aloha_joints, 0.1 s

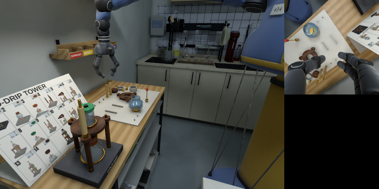R joints 106 39 -125 83 -67 15 117, 874 -373 242, -1 1 -100, 96 28 -1, 36, tips 0 -30 176, 15 28 178, -15 28 178. Torso joints 841. Base. Camera 873 517 492, -21 -89 -40, -97 23 1
[1.853, 0.679, -2.179, 1.453, -1.170, 0.269, 2.045, 0.24, 0.000, -0.030, 0.176, 0.015, 0.028, 0.178, -0.015, 0.028, 0.178, 0.841, 0.000, 0.000, 0.000]

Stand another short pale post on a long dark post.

[1.844, 0.718, -2.210, 1.410, -1.153, 0.272, 1.967, 0.24, 0.000, -0.031, 0.176, 0.015, 0.028, 0.178, -0.015, 0.028, 0.178, 0.842, 0.000, 0.000, 0.000]
